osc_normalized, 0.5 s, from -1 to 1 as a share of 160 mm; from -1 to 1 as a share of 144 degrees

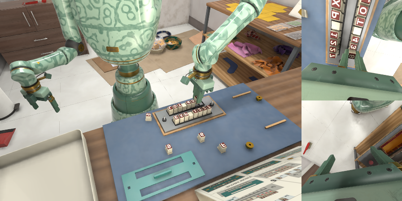R 365 -303 2, 0 0 -100, 0 100 0, 110. L 248 396 64, 0 -1 -100, -84 -54 0, 19. Base. Camera 829 348 585, -70 -19 -69, -22 97 -5

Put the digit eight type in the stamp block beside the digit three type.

[0.000, 0.000, 0.000, 0.000, 0.000, 0.000, -1.00, 0.002, 0.003, -0.089, 0.000, 0.000, 0.000, 0.80, 0.000, 0.000, 0.000]
